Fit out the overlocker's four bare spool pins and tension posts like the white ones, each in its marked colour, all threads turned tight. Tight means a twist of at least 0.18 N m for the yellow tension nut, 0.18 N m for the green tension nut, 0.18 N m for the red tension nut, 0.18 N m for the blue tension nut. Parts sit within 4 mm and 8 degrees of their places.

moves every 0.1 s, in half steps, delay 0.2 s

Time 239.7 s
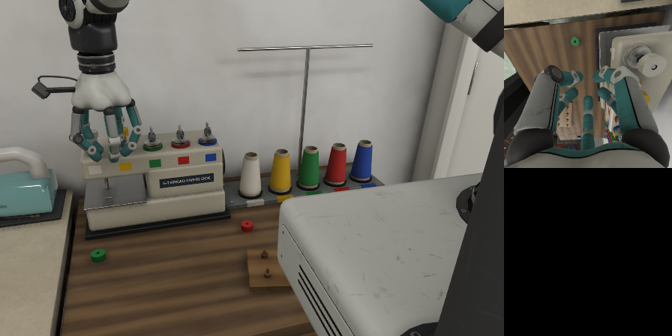C526 R435579426500600500562500578036t500474646i525492646m515521646r485521646l475492646e509471371

R479580466500422500500
R484582474500424500500
R488580479500428502500
R493570487500450502500
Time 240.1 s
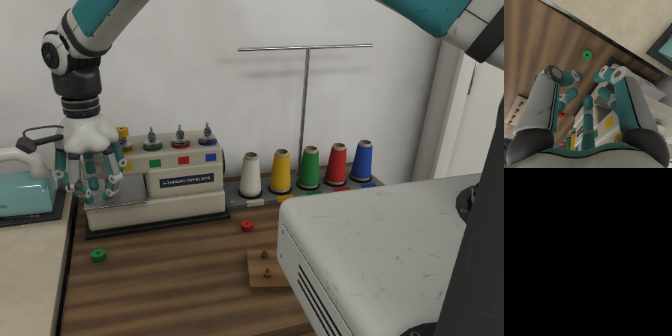C526 R430596418501600500509500600036t500474646i525492646m515521646r485521646l475492646e503479370

R499554494500472502500
R502528498500488500500
hold
hold
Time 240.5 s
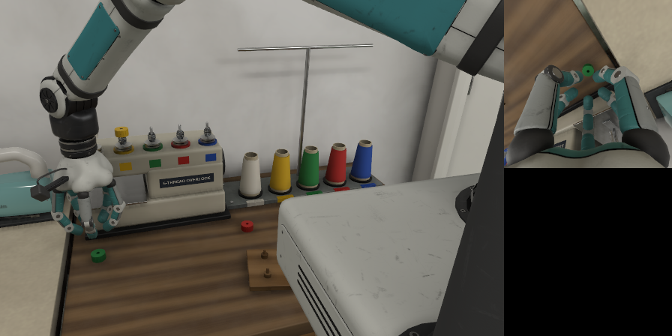C526 R428612415500600500470500595036t500474646i525492646m515521646r485521646l475492646e498489371

R502502498
R502526498
R504552498
R504564498
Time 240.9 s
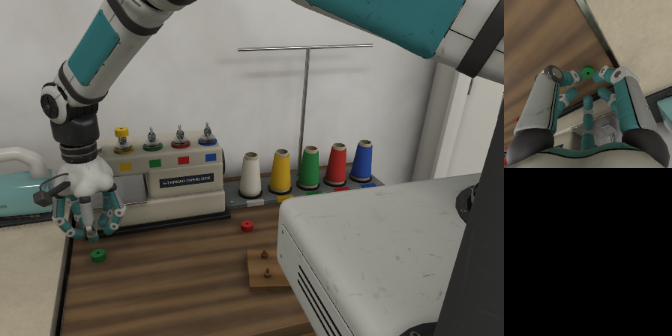C526 R428613415500600500470500595036t500474646i525492646m515521646r485521646l475492646e498490371

R502558500t500501500i499500500m499500500r500499500l501500500
R502536498t500504500i496501500m497497500r502496500l504501500
R502512498t500504500
Rt500505500i496502500m498497500r503496500l504501500
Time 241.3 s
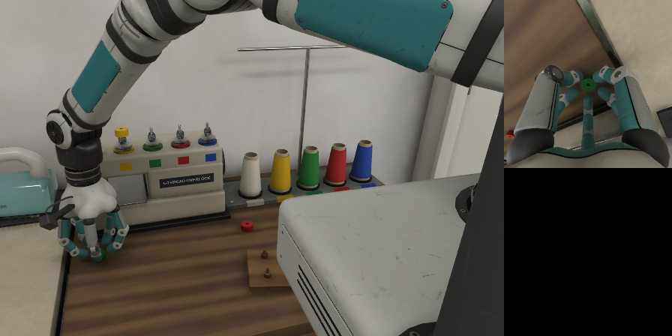C526 R428625415501600500470500595036t500474646i525492646m515521646r485521646l475492646e495498372

Rt500504500i495502500m498496500r503496500l504501500
Rt500504500m498496500r503496500l504501500
Rt500505500i495501500m497496500r503496500l505501500
R502494500t500499500i499500500m500501500r500500499l505501500
